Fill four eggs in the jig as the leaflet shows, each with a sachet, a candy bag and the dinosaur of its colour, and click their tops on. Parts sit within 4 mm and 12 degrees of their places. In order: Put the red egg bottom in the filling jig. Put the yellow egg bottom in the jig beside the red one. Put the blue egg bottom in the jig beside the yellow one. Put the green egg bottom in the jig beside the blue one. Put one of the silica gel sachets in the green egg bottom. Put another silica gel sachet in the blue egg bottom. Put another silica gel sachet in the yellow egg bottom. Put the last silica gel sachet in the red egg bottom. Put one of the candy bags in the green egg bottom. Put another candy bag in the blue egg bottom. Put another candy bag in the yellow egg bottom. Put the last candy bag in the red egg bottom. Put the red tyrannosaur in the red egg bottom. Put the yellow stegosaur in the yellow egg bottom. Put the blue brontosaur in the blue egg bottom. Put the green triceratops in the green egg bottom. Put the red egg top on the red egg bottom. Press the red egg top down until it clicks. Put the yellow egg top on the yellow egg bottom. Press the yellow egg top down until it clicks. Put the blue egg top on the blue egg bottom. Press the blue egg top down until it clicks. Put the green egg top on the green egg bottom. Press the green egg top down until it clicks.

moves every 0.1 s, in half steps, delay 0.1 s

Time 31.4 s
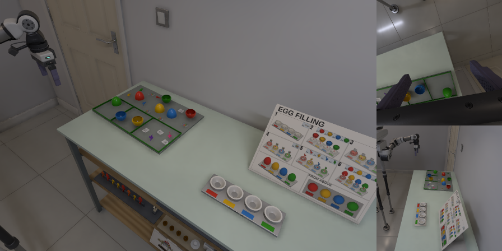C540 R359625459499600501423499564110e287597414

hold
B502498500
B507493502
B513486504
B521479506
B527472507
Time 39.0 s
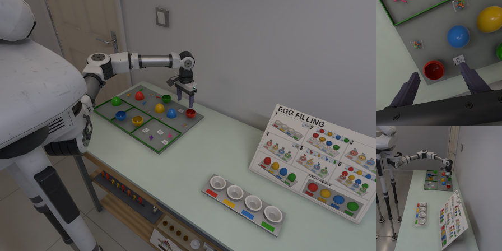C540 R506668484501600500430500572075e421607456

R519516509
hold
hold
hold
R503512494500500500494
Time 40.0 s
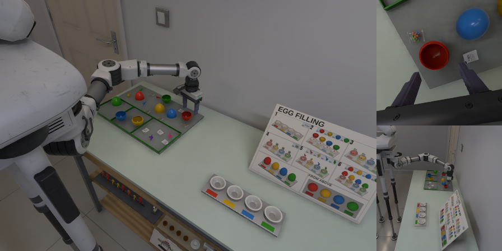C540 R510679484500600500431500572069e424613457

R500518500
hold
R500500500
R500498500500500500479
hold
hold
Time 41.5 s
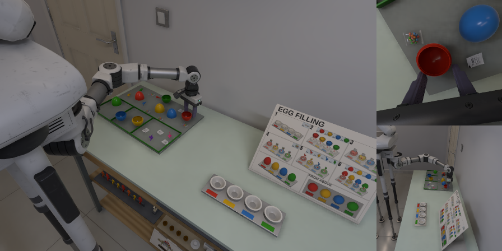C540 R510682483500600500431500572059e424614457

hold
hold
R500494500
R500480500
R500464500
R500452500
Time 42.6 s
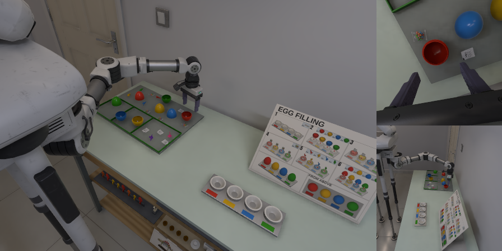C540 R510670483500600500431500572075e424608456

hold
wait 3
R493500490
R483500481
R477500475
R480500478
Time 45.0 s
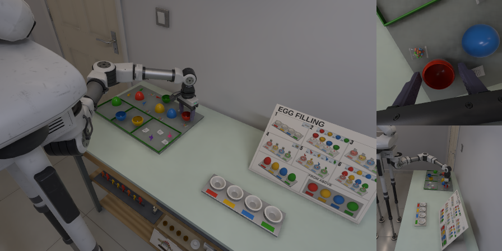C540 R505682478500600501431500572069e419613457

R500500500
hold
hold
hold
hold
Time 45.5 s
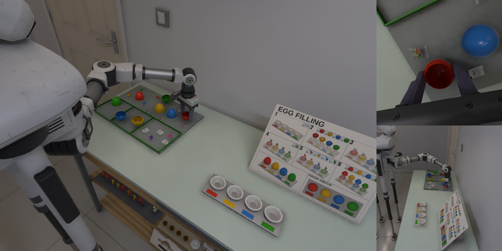C540 R505682478500600501431500572050e419613457

hold
R500484500
R500462500
R503432497500502500500
R504414487499506499500
R516418454500518500500
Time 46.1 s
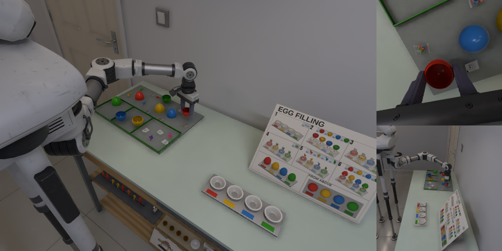C540 R506671478500600500432500573050e418607456

R529436417499532501500
R541466390499542501500
R545488380500546500500
R546500376500548500500
R546500373500550500500
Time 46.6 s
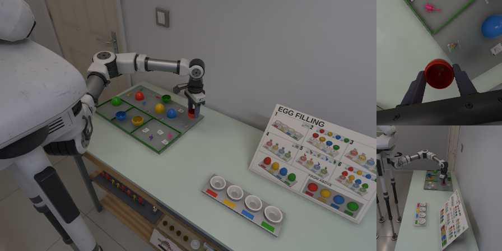C540 R515662452500600501461499592050e425602455

R545500374499550501500
R545500374499550501500
R545500374499548499500
R545502374499548499500
R545502374500548500500
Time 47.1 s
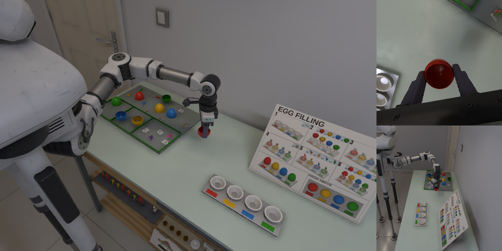C540 R526662420500600500503500600050e442602452

R545500374500550500500
R545500374500548500500
R545500377497548500500
R540500389499544501500
R534500403500538500500
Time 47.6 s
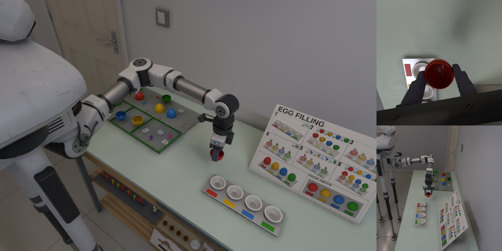C540 R537662390499600500544500590050e464603442

R524500429500526500500
R517500453499518499500
R508500477
hold
hold
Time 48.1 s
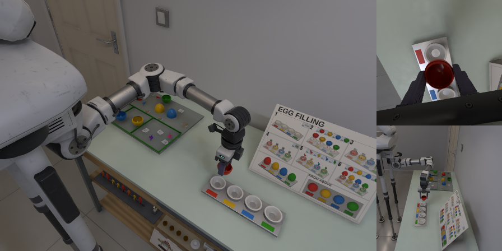C540 R541662378500600500556500583050e472603437

hold
R492516500
R484534499
R483556498
R489568497
R494568500
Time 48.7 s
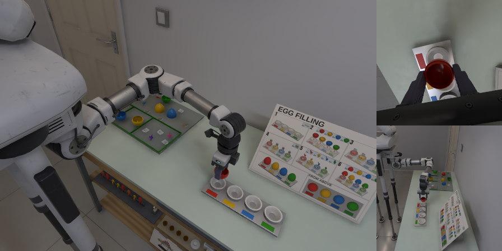C540 R538672378500600500556500583050e471608438

R499556501
R500540500
R500528500500500500515
R500514500
hold
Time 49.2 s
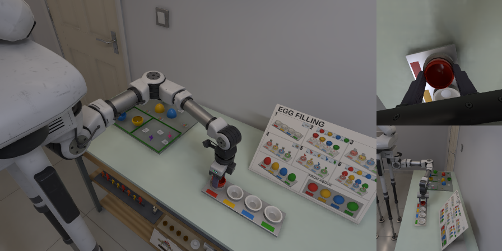C540 R537681378500600500556500583050e471612438

hold
hold
hold
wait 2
R500482500
R497462503
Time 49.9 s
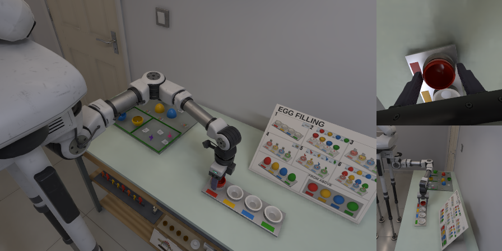C540 R537682378500600500556500583065e471612438

R482444516500494500500
R463440533500484500510
R436458561500472500500
R414484581500464500500
R402500592500458500500
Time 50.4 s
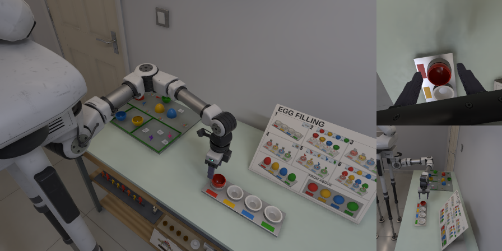C540 R528670387500600500545500589071e457605447

R400500593500456500500
R402500592501456501500
R400500593500458503500
R400502593500458503500
R400500593499458501500
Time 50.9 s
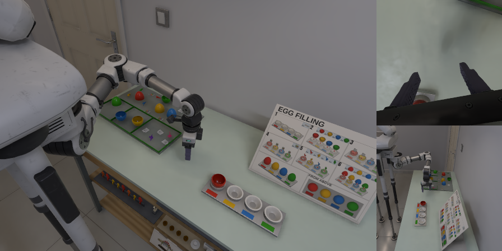C540 R503670410500600500509500600075e422604456

R400500593500458500500e358504495
R400500593500458500500
R400502593501458501500
R400500593501458501500
R399500592501458501500
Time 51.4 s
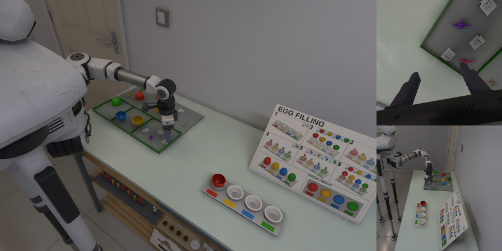C540 R479670433501600500472500596075e388604451

R399500592500456500500
R399500592499456501500
R403500590499458501500
R411500581501464501500
R422500570501468501500
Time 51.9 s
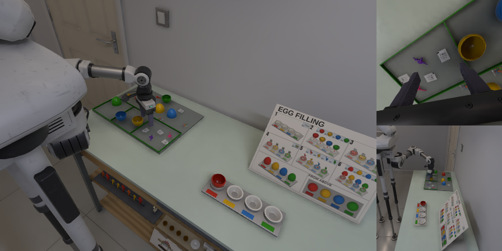C540 R454670456500600499439501579075e364604439

R442500552501476501500
R461500535500482500500
R482500519
hold
R500500500
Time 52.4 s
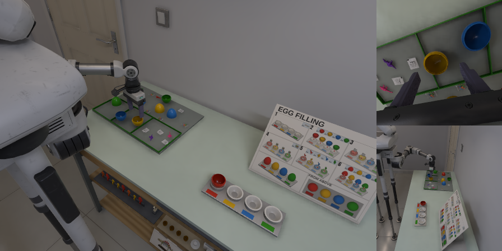C540 R443670466501600500427501568075e359604435

hold
hold
R504514496500500500494
R507530490
R508546488
R504550493
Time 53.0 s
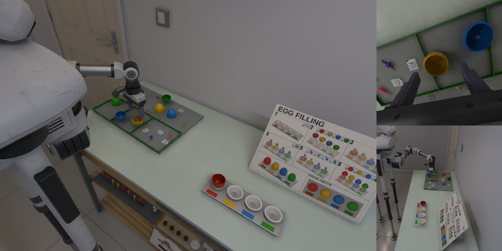C540 R444674465500600500427500568069e359607436

R501546496
R500534500501500501500
R500518500
hold
hold
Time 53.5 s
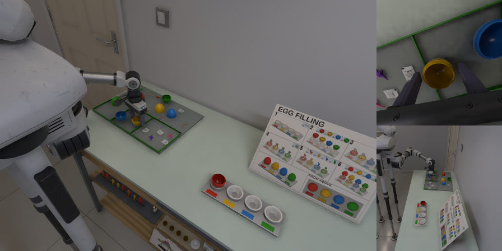C540 R444682464500600500427500568069e360610437

R500500500500500500479
hold
hold
hold
hold
hold
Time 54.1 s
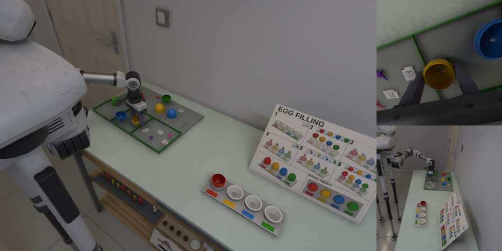C540 R444682464500600500427500568053e360610437

hold
hold
hold
R500480500
R500456500
R506424497500502500500
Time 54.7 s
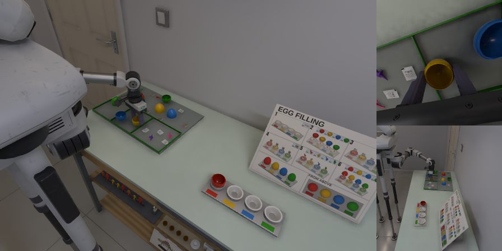C540 R444680464500600500427500568049e360608436

R515406487499506499500
R547416459499516499500
R579444432500528500500
R603476413500536500500
R608492407500540500500
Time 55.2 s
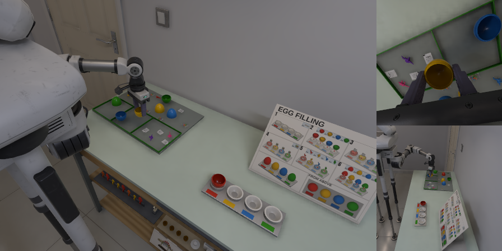C540 R455662454500600500437500578049e369599441

R608500404500540500500
R608500404500540500500
R608500404499540499500
R609500405499540499500
R608500407500540500500
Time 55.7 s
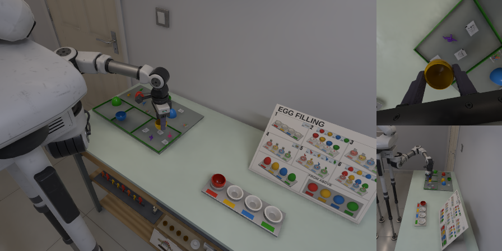C540 R482662430500600500468500595049e398598453

R607500405500540500500
R607500405499540499500
R608500404499538499500
R608500404500538500500
R607500405500540500500
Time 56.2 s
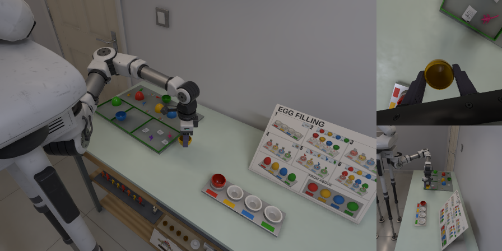C540 R509662407500600500502500600049e436598453

R607500405499540499500
R607500405499540499500
R607500405500540497500
R605500407500538497500
R596500414500536497500
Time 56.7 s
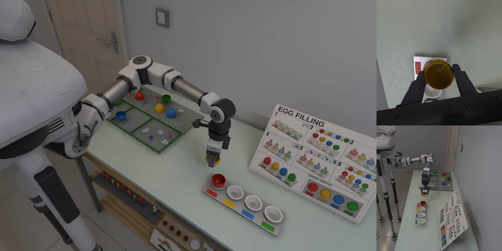C540 R536662383500600500536500593049e469600438

R584500426500532500500
R564500445500524500500
R543500464499516499500
R522500482500508497500
hold
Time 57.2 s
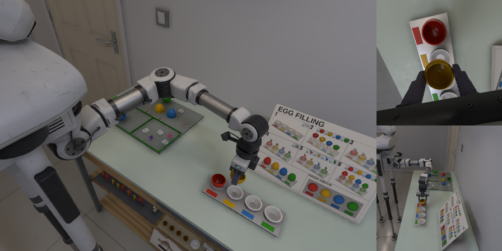C540 R552662368499600500555500583049e484602425

hold
hold
hold
R500516503
R502536504
R502560504
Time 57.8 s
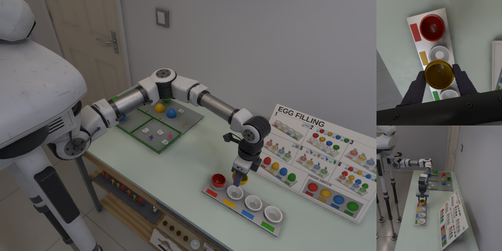C540 R553664368500600500556500583049e484604426

R501572501
R500568500
R500556500
R500540500
R499528501500500500516
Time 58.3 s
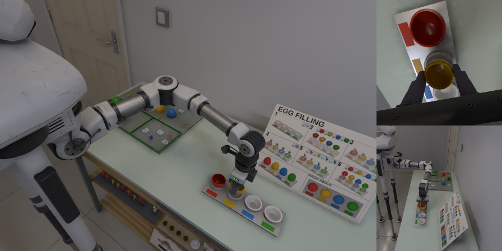C540 R553679368500600500556500583049e485611426

hold
R500504500
hold
hold
hold
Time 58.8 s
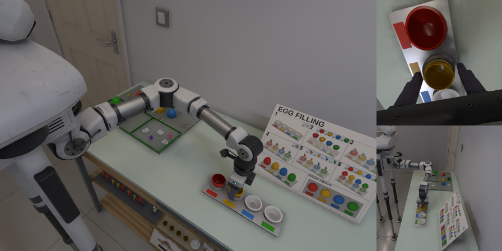C540 R553682368500600500556500583065e485612426

R500480500
R497460503500498500500
R478440518500492500500
R453440538500484500510
R424458563500472500500
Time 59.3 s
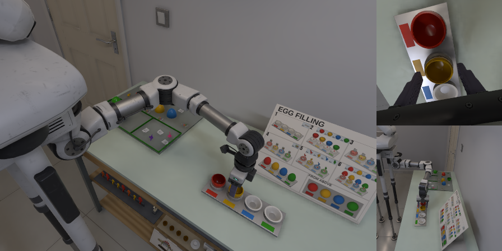C540 R550674370500600500553500585065e480607430

R402484580500464500500
R390498589500460500500
R386502590499460501500
R386502590500460503500
R386502590500460503500
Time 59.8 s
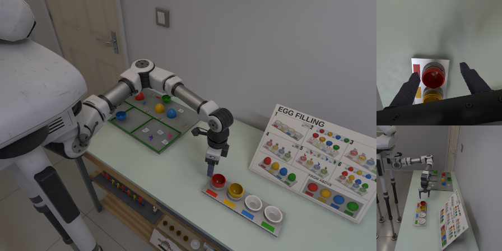C540 R525670390501600500524500597075e452603449

R386500590501460501500
R386500591500460500500
R388500592500460500500
R388502592499460501500
R386502590500460503500
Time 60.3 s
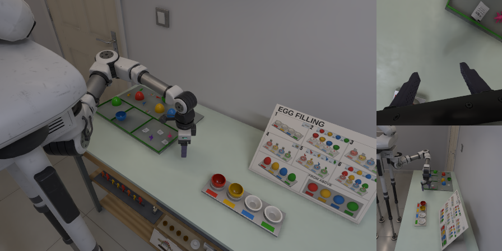C540 R497670413501600500489500599075e414601455

R385502589500460503500
R385500589501460501500
R386500590500460500500
R386500590500462500500
R386500590499462501500
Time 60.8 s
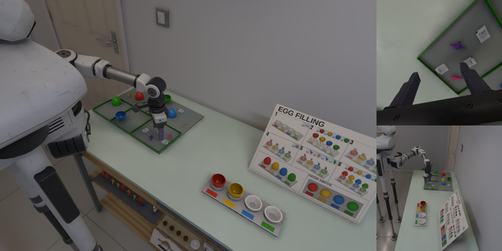C540 R468670435501600500456500590075e376600446

R385500589500460503500
R385500589501460501500
R386500588501460501500
R388500586500460500500
R396500580500464500500
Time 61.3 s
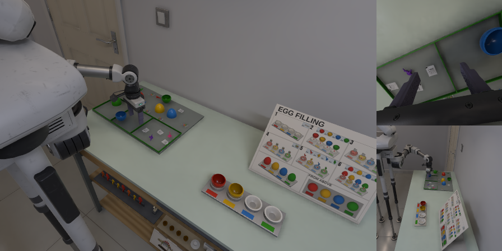C540 R440670458500600500428500569075e353601429

R408500570501468501500
R433500553501476501500
R456500535501484501500
R478500518500492500500
hold
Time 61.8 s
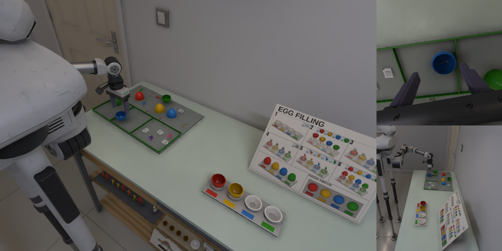C540 R422670472500600500414500552075e347602422

hold
hold
R500516503500500500494
R500532503
R500546503
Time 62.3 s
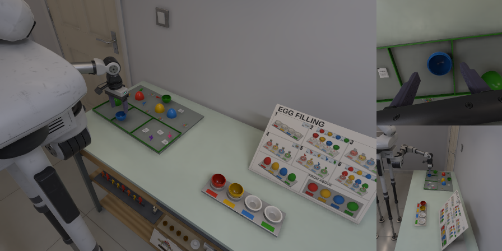C540 R422673472500600500414501551073e347603423

R499548501
R499544501
R500532500501500501500
R500518500
hold
